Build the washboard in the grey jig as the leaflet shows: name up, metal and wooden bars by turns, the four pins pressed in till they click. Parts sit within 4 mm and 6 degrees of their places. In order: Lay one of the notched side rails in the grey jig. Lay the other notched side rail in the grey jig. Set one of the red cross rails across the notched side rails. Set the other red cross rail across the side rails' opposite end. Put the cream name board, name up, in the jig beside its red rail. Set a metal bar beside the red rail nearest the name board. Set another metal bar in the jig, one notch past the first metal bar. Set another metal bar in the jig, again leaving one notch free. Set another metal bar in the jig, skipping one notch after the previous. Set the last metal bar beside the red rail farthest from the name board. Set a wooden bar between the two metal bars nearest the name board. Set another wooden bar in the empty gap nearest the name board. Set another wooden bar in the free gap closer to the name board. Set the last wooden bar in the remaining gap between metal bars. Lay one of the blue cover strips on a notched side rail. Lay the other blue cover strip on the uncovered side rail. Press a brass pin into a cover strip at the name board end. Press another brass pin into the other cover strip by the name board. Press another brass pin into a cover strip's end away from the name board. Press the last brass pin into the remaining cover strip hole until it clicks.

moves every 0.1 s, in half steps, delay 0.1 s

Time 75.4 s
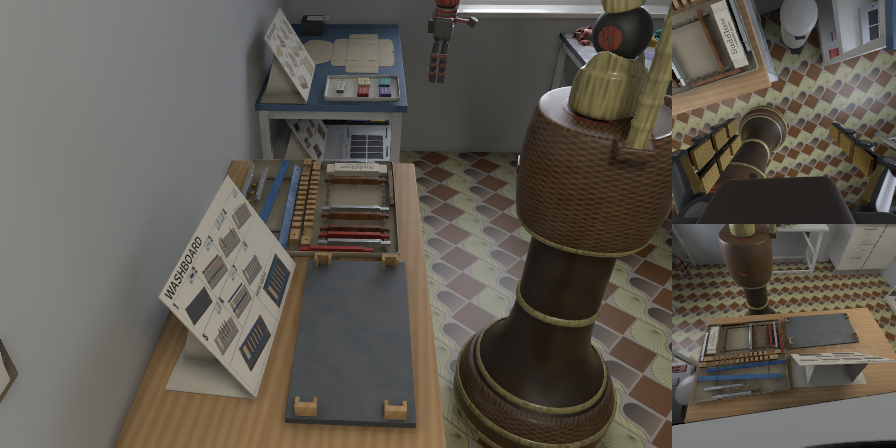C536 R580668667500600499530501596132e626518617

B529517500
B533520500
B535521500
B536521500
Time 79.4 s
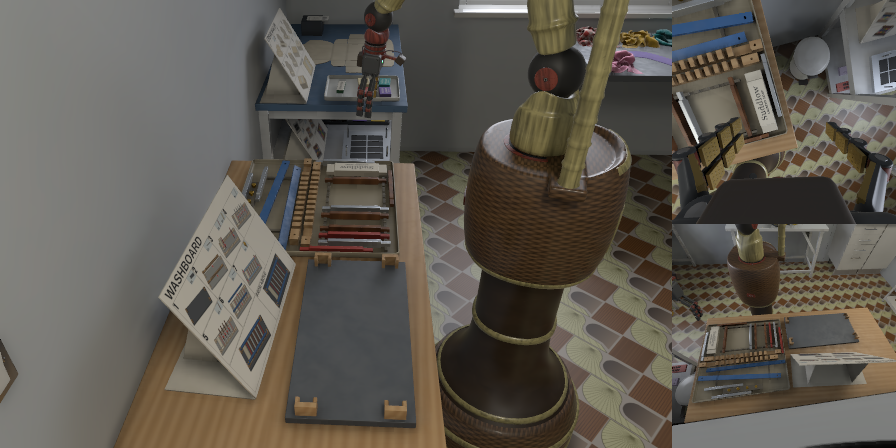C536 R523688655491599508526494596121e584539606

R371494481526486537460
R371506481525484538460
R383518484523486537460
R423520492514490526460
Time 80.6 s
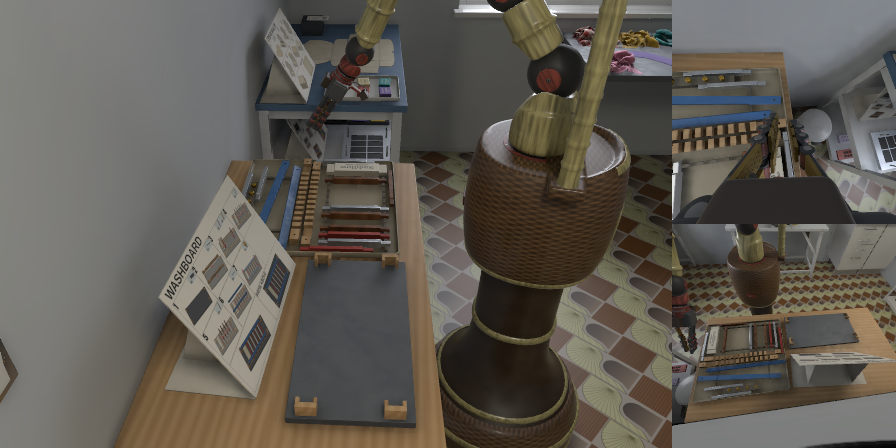C536 R484699649452586518514487598012e564547607

R491514496495496504500
R489516498496496502500
R486532496494496506500
R482564495489492509500
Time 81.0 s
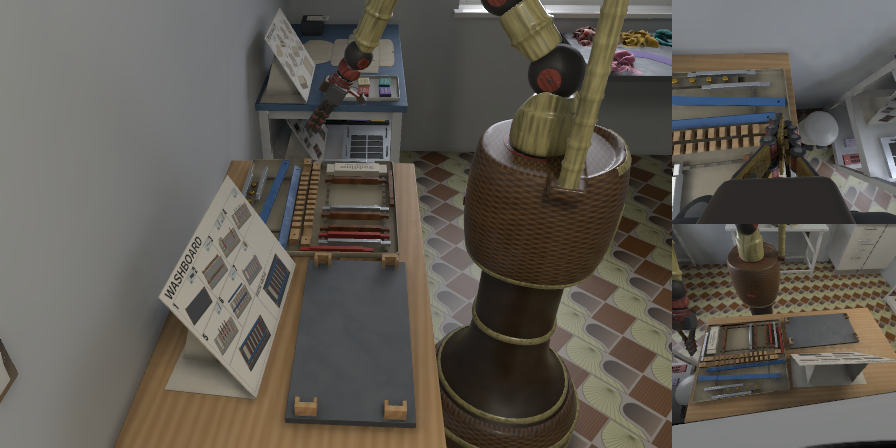C536 R482702649450585514511490599000e562551610

R484592494486488510500
R489588498490490508500
R497570498494496506500
R502546497
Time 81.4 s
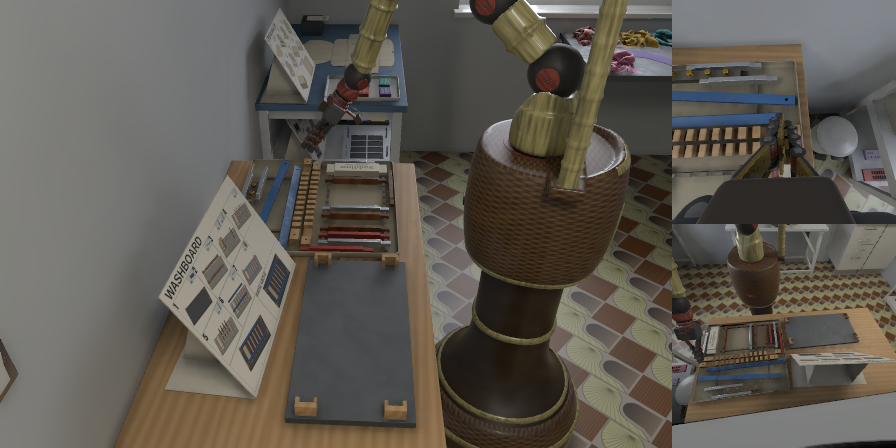C536 R478720648445583504506499600000e555565619

R503528495
R502510497
hold
hold
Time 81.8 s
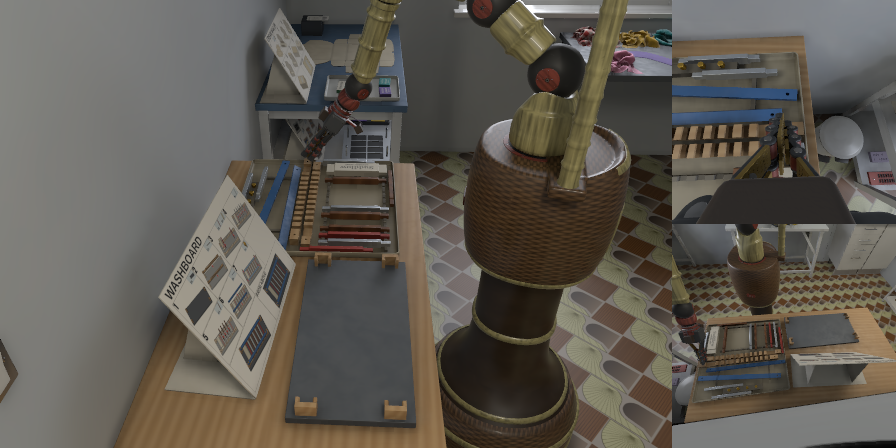C536 R479726648444583503506500600000e552571622

hold
hold
hold
R502494497
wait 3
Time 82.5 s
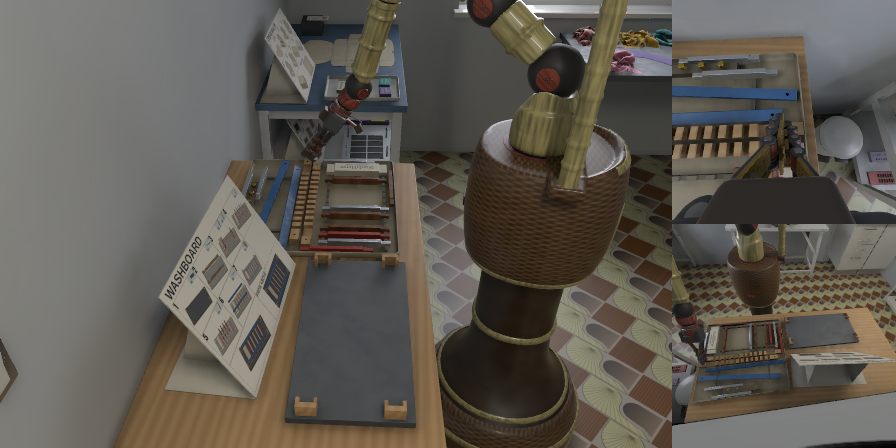C536 R479726648444583503506500600000e552571622

R499506497500498500500
R497514498
R499518497
R499512497
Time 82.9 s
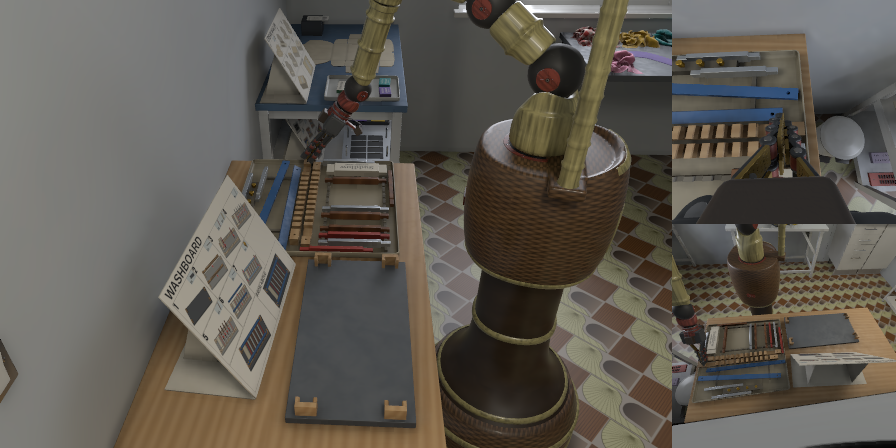C536 R478728648444583502505500600000e551573622

R502508497
R504504498
R509500497
R516498498
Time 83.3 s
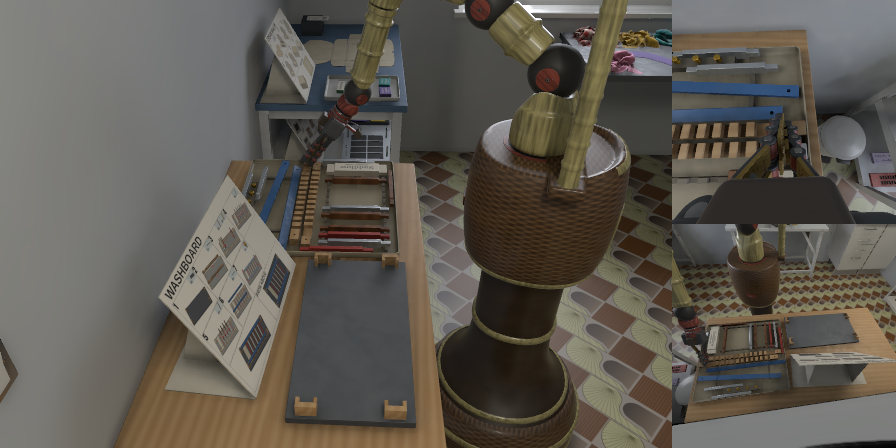C536 R478730648444583502505500600000e550575623

R521498497
R521498497
R512494496
R506490499
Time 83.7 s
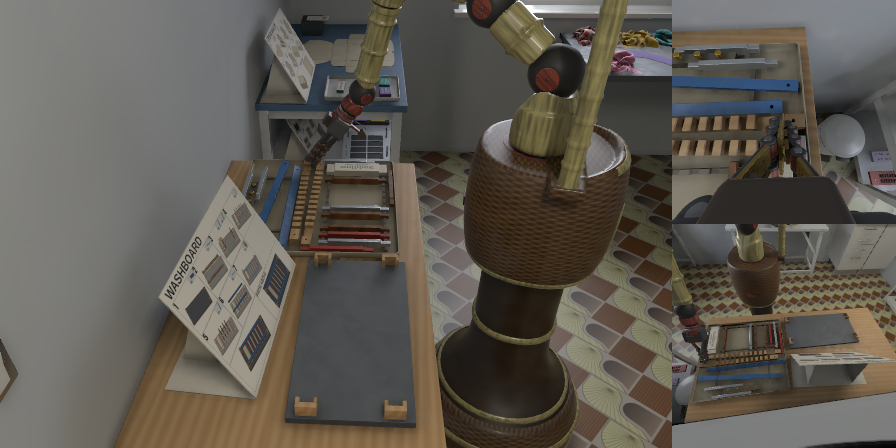C536 R482730647444583503505500600000e552574624

R501490498
hold
hold
hold
R503482488503498499500
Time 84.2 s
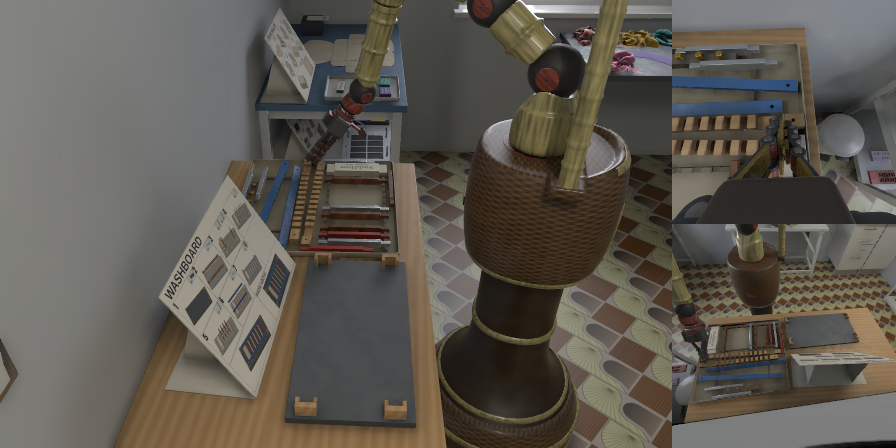C536 R482729647444583503505500600000e552573623

R503470478507492497528
R503470471523482491500
R503482466538470487500
R504492469542466485500
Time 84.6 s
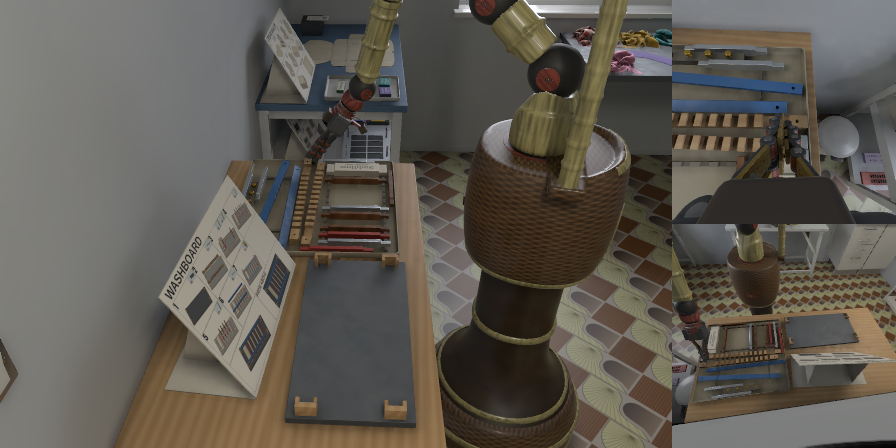C536 R482725644446584505498492600000e552569619

R502496475539468485500
R503496478536468483500
R506496477530462477500
R506494477523458472500
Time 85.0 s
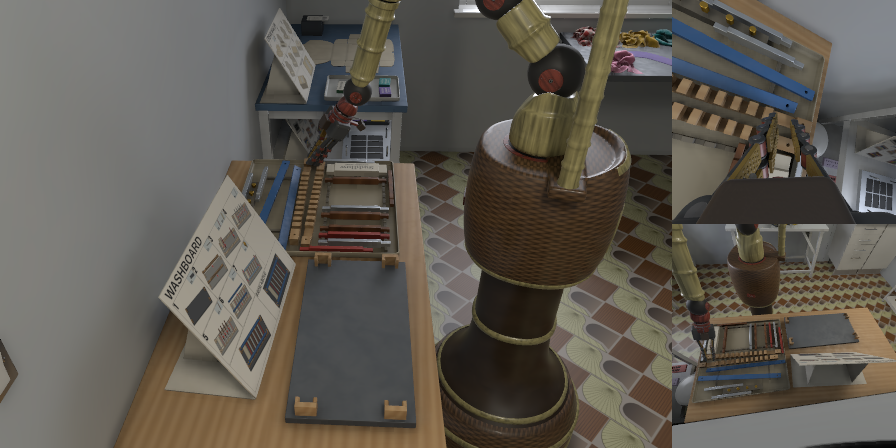C536 R483724639453586518472466590024e550566609

R503494478516454470500
R503496478508454470500
R504498483505462475500
R504500486502468479500
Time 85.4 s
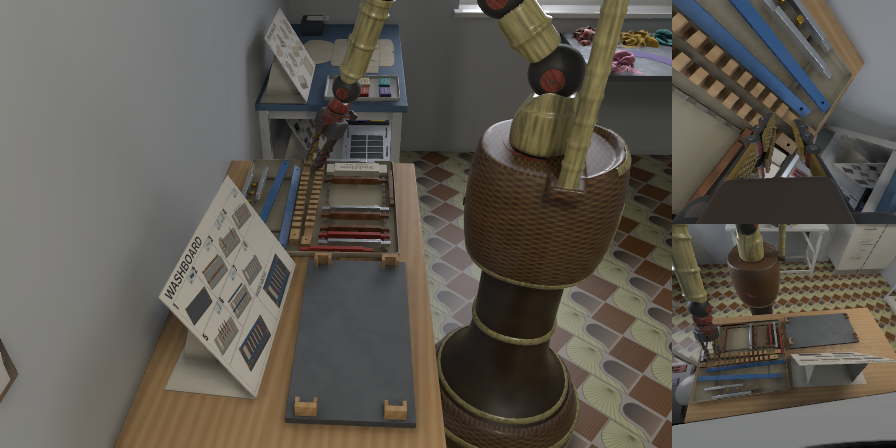C536 R483724634466593516438465570028e549564604

R504498486501468481500
R505496482498462477500
R506496477499454473500
R505498472497450472500
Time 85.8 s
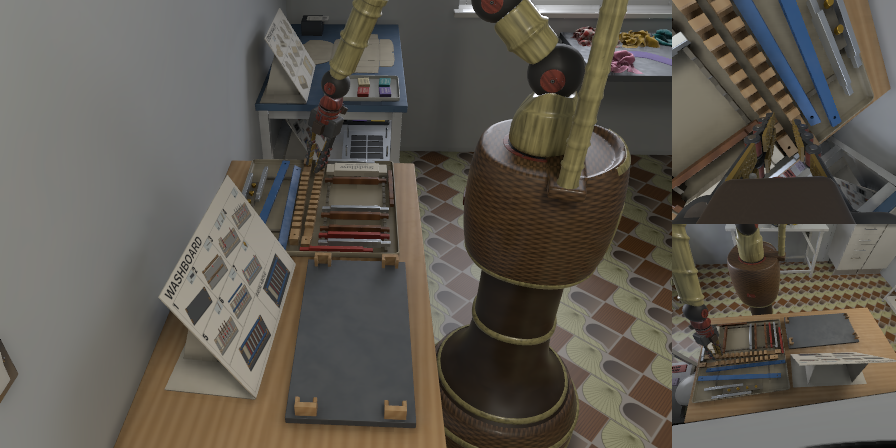C536 R484724631478597509417476551028e547565603

R505498472496448473500
R505500465494454477500
R507502457493464481500
R507506461495480489500
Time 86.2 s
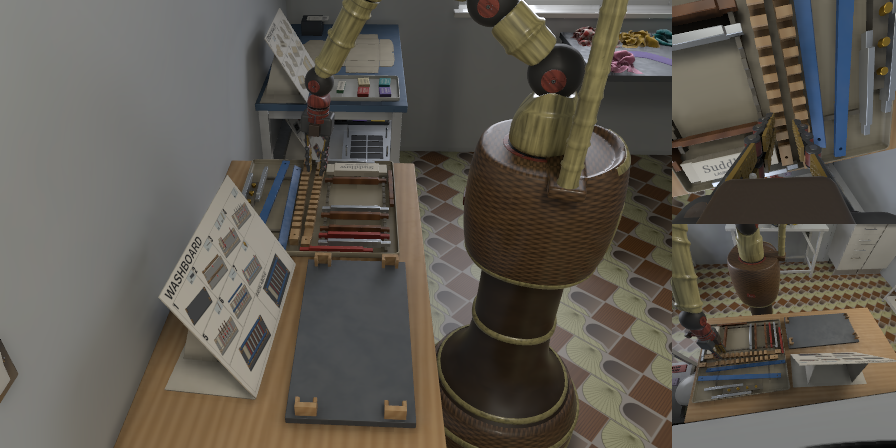C536 R485725624496600502402495517028e543568601

R503512473
R504510486
hold
hold
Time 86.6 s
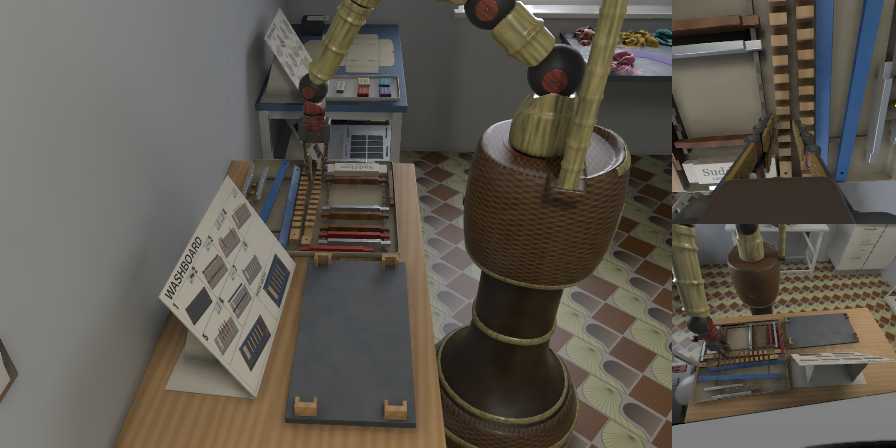C536 R485727618501600500400501509028e541570598

hold
hold
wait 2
R501498503
hold
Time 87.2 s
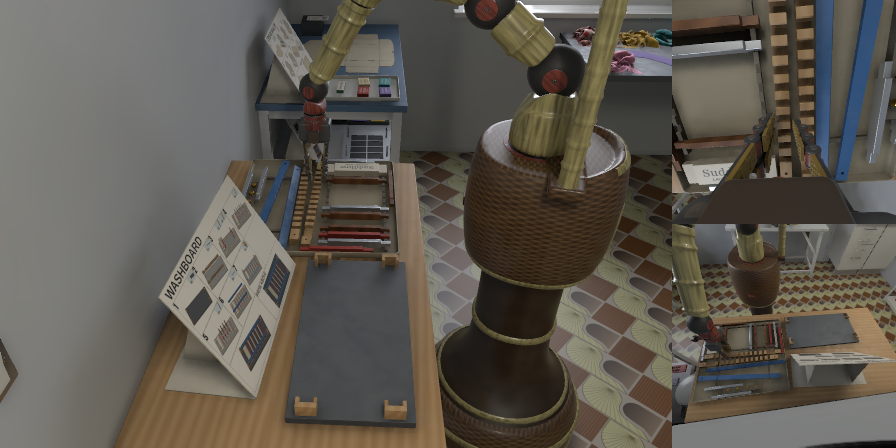C536 R485727618500600500400500509028e541570598

R503496502500498500500
hold
hold
R503500499
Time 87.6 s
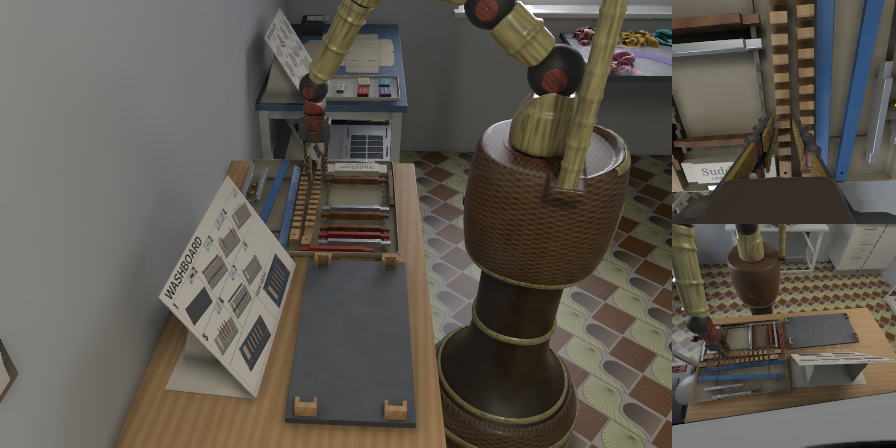C536 R485727619500600500400500508028e541570599

R503504499
hold
hold
hold
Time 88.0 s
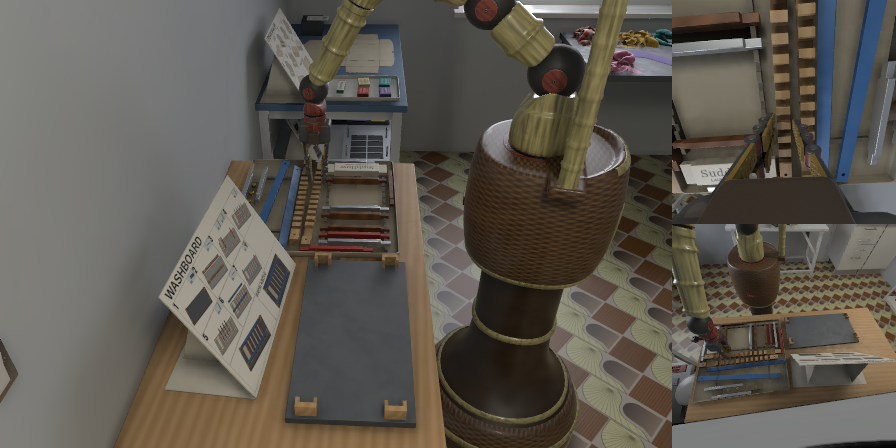C536 R485728619501600500400501508028e541570599

R504496501
R503496502500502500500
R504492512500510500500
R504488522500524500500
R503490521500544500500
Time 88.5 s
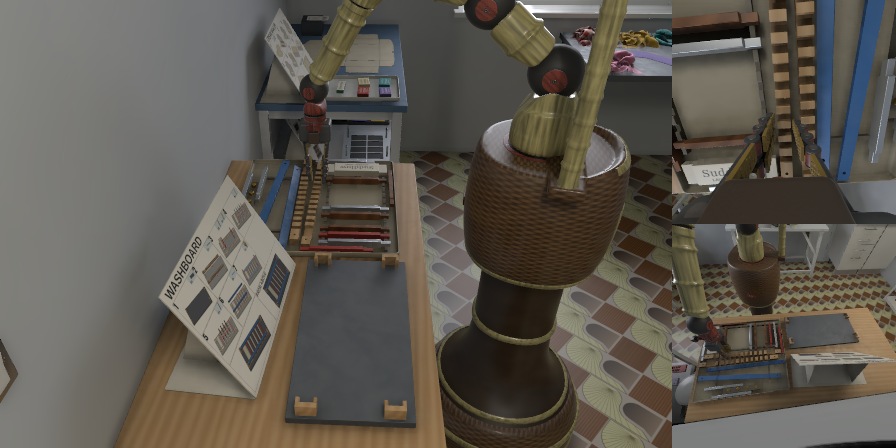C536 R486728619501600500401501511028e541570599

R503494514499560502500
R504496508500568500500
R503496507500570500500
R501496506500570500500
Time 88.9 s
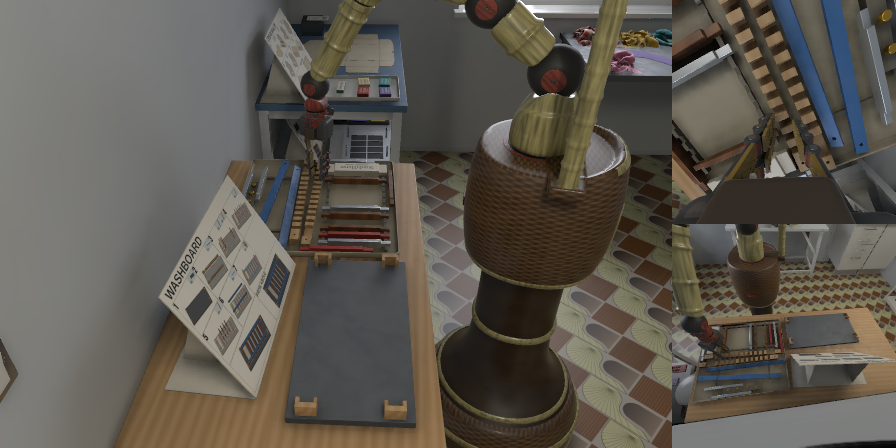C536 R486727623500600499413501549028e542570601

R503496507500568500500
R504496505500568500500
R504498505500570500500
R502498504500570500500
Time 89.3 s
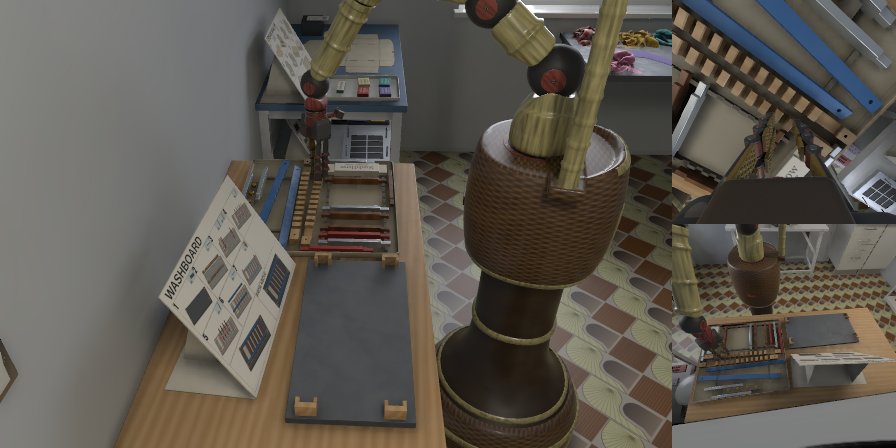C536 R486727624500600500449500586028e542570602

R502498504500568500500
R502496504500568500500
R503496507500570500500
R503496507502570501500
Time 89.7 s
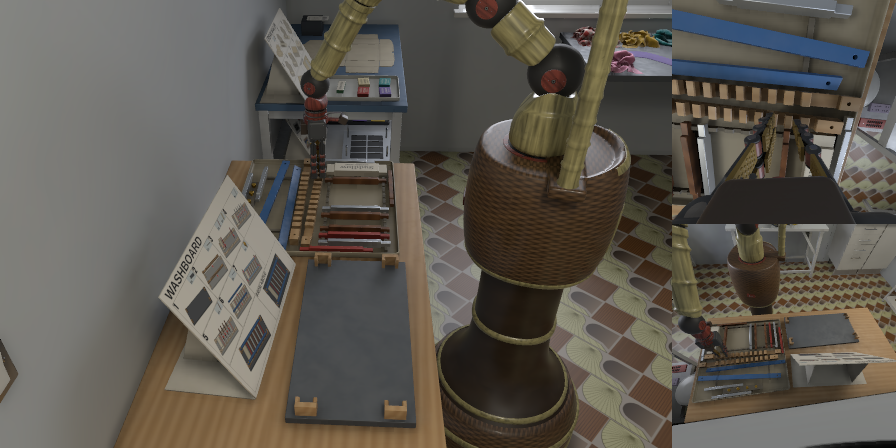C536 R486727625500600500498500600028e542570602

R504496505500568500500
R502496504499568502500
R502498504499570502500
R502498504500570500500
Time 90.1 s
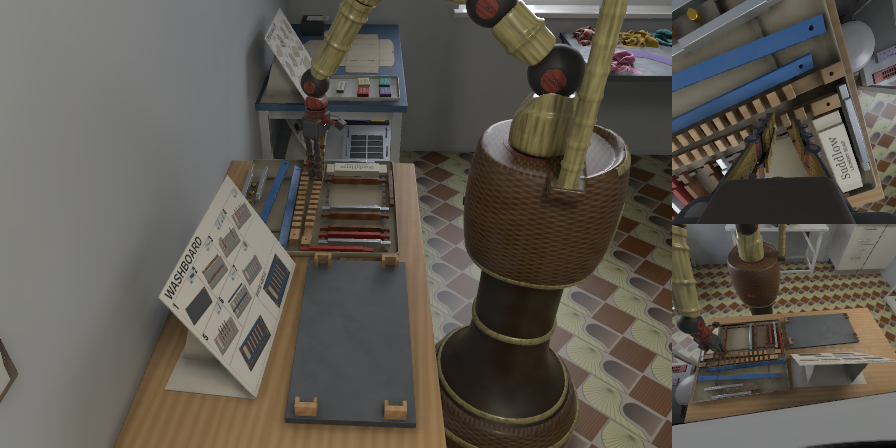C536 R486727626500600500548500588028e543570603

R504496505500568500500
R503496507500568500500
R503496507500570500500
R503498507500570500500
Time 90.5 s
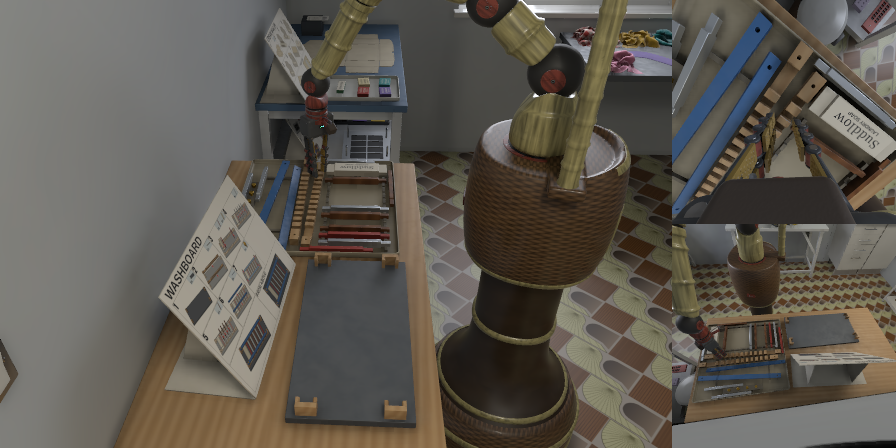C536 R486727627500600500585500553028e543571603

R504498508500568500500
R503496514500562500500
R503496521499552502500
R504502527499532502500
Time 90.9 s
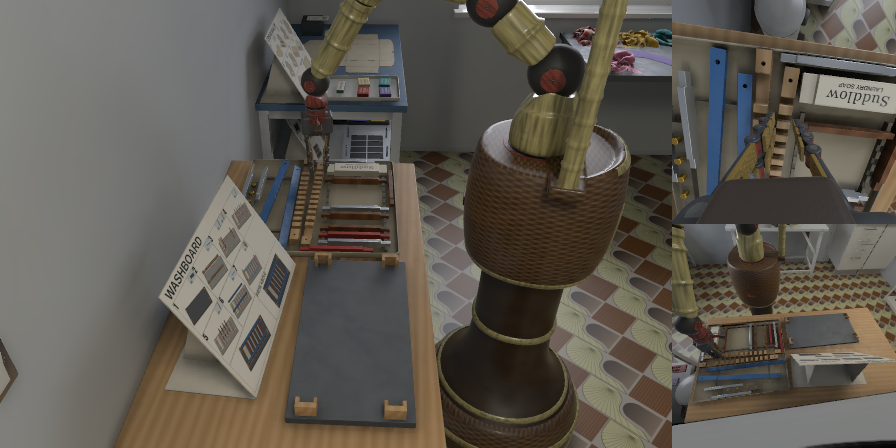C536 R486727629501600500600499506028e543571604

R507506526
R503504517
hold
R503496499
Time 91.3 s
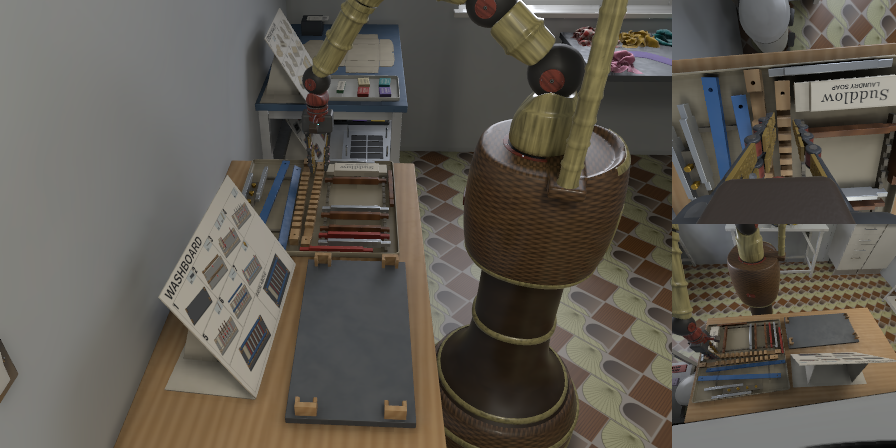C536 R487728634500600500600500491028e544573607

hold
hold
hold
R503494492
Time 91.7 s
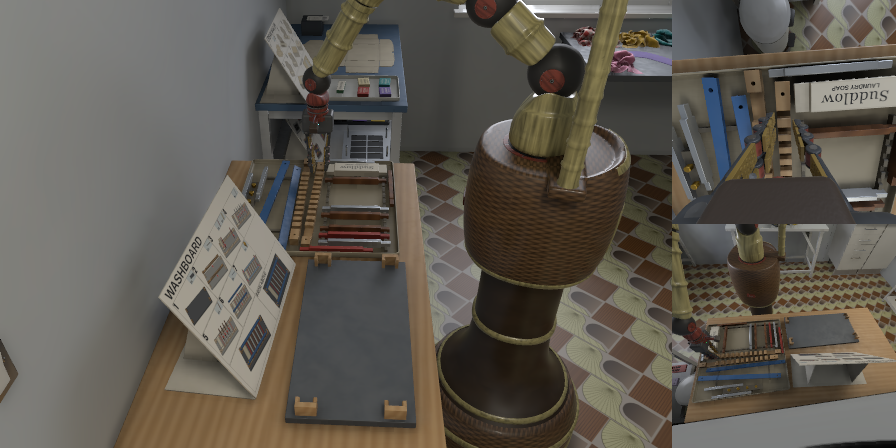C536 R487728634500600500600500492028e544573607

R503490485
R502494487501500498500
R501500491
R502504494
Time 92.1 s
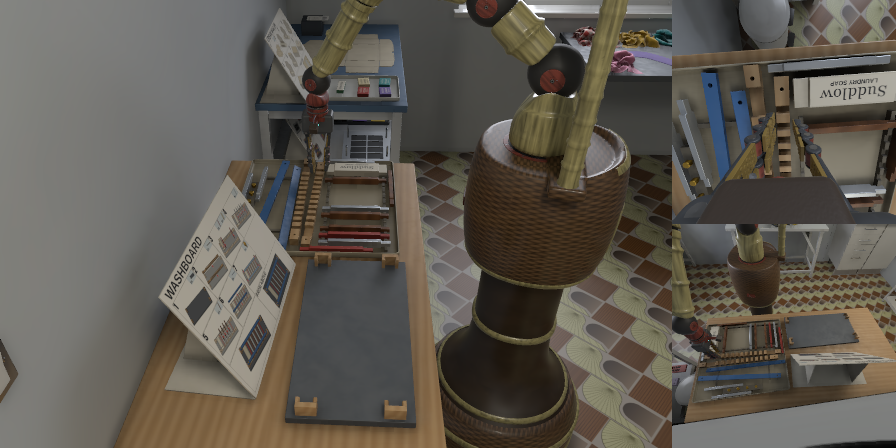C536 R487727632501600500600499492028e544572606

hold
hold
hold
hold
R499492487
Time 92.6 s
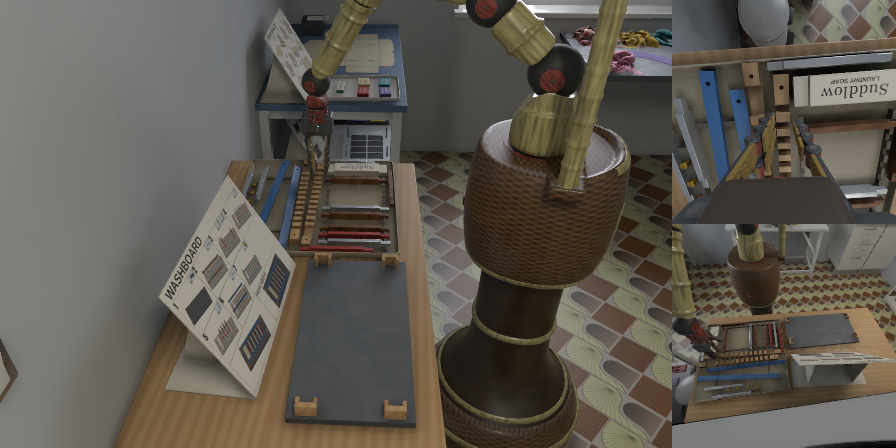C536 R487728632501600500600499492028e543573606

R499490473
R498490460
R500496457
R499500466
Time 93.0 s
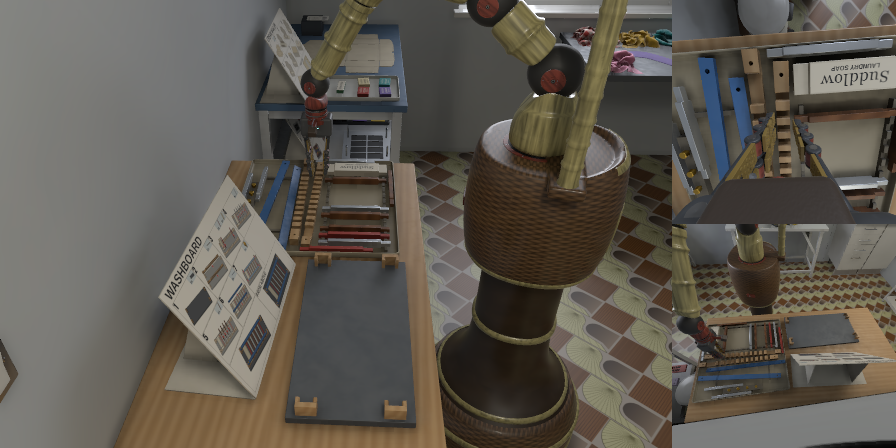C536 R486727625501600500600499492028e543571603

R499504480
R500502493
hold
hold
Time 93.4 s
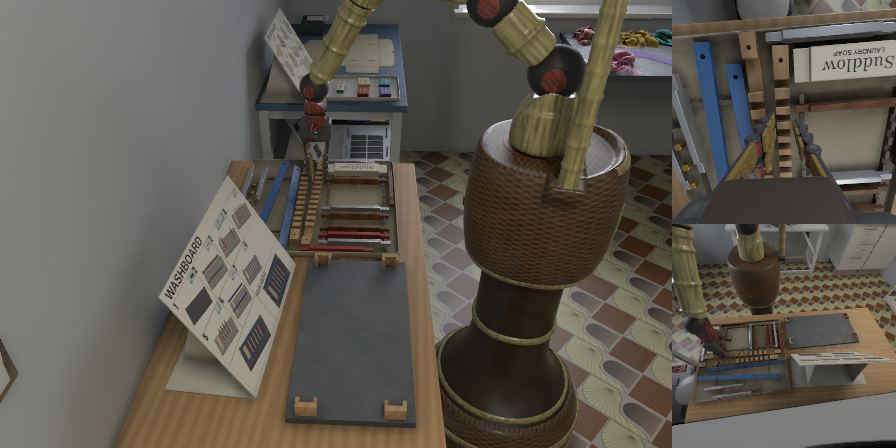C536 R486728622501600500600499492028e542571600

hold
hold
R503508499
R502518501497500501500
R503524499
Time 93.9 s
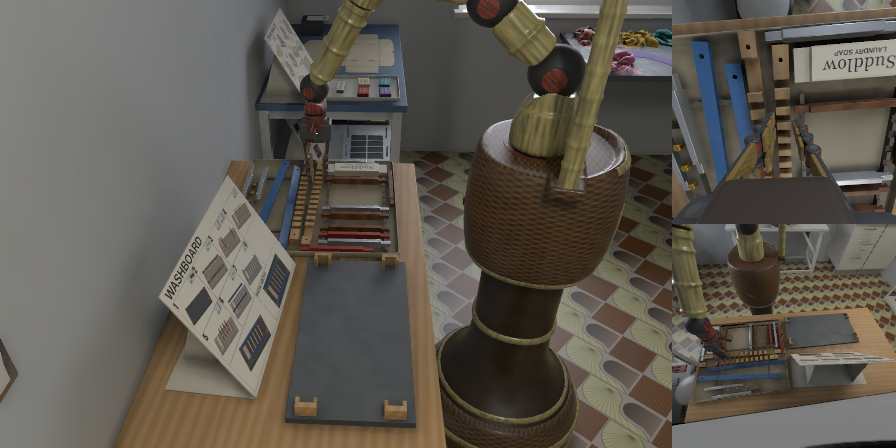C536 R486729621501600500600499492028e542572600

R502522501
R503516499
R502508501
hold
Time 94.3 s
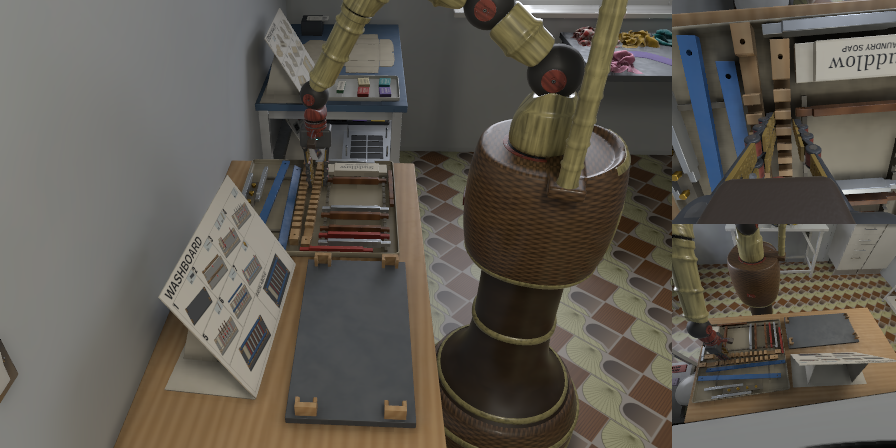C536 R486734621501600499600499492028e540576601

hold
R502498501502500501483
hold
hold
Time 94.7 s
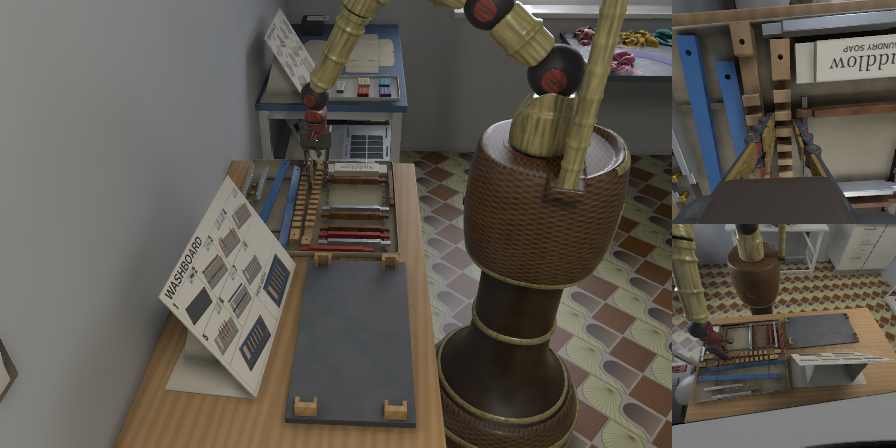C536 R486735622501600500600499492028e540576601

R503496499
hold
hold
hold
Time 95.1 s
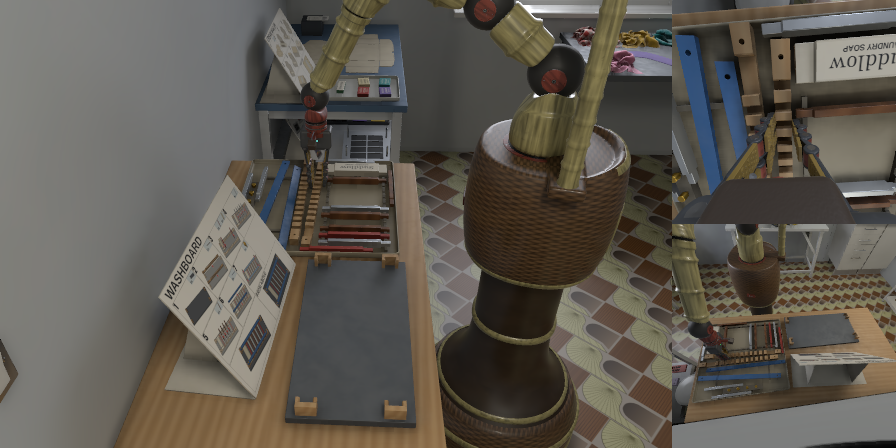C536 R486735622501600500600499492024e540576601

hold
R503474499
R501448498
R501422488
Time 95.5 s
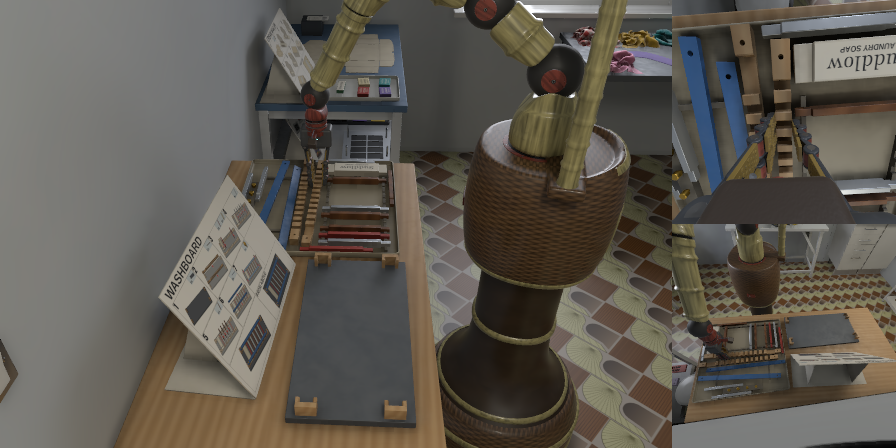C536 R486732622501600500600499492023e540575601

R504412469
R504420430
R504442394
R505468371
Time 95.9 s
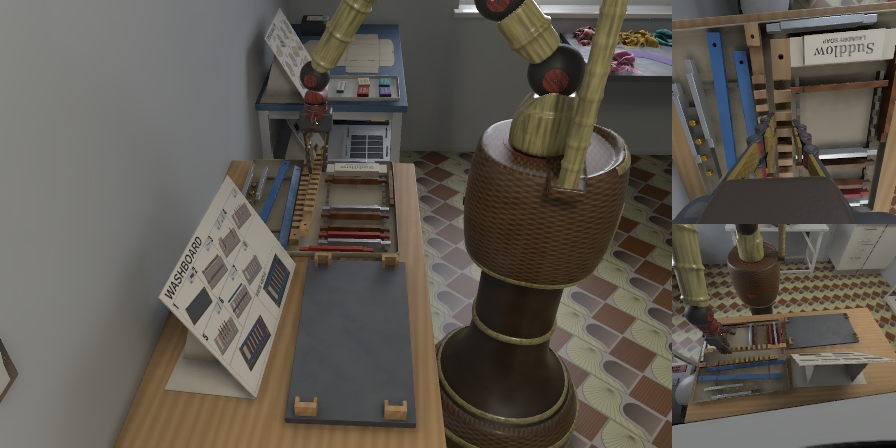C536 R486716611500600500600500492023e546562594

R503486362
R504496361
R505496364496498499500
R507496365
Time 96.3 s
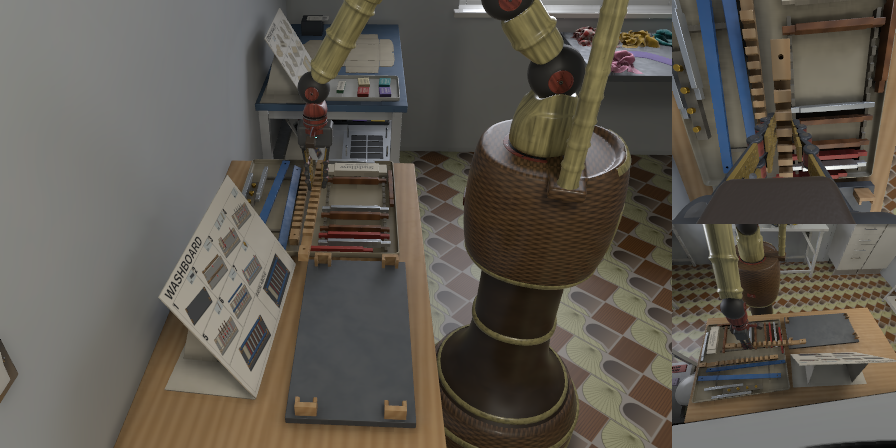C536 R487713582501600501600499492023e547557577

R505496364497498501500
R504496361
R504496361
R505498364
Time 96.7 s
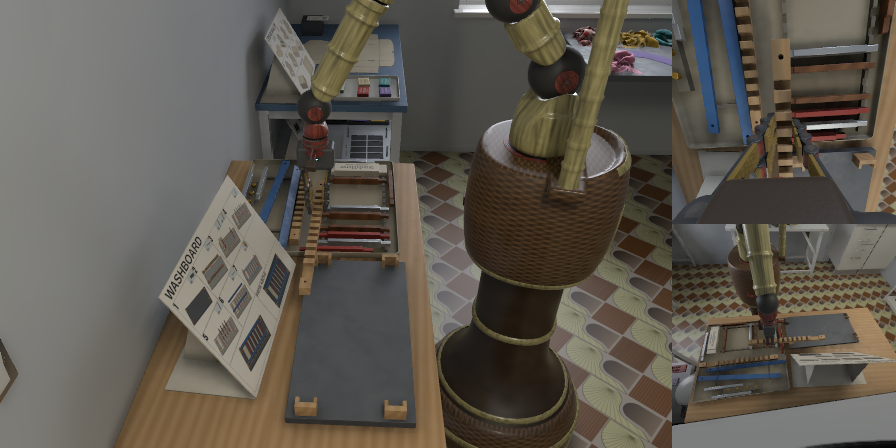C536 R488713553501600502600500493023e547556560

R505498364496498499500
R506496362
R503496362
R504498368
